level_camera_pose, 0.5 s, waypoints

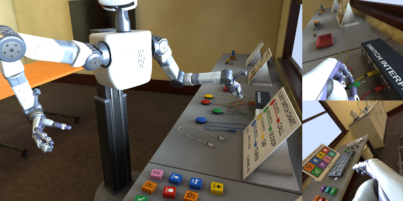R -357 425 798, 93 31 -21, -23 5 -97, 96, tips 15 -12 123, 21 106 124, 4 106 125, -13 107 122, -28 104 102. L 586 549 1488, 44 88 -17, -35 -1 -94, 0, tips 18 -35 106, 19 -55 108, 7 -45 64, -10 -42 57, -21 -41 52. Base. Camera 620, -1 35 94, 100 3 0
R411606450593531479477505403096t500500500i500500500m500500500r500500500l500500500 L647637622544588483465499406000t500500500i500500500m500500500r500500500l500500500 B500500500

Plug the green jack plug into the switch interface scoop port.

L658641648544589487472500404000t501493497i502508496r500499499l500499499
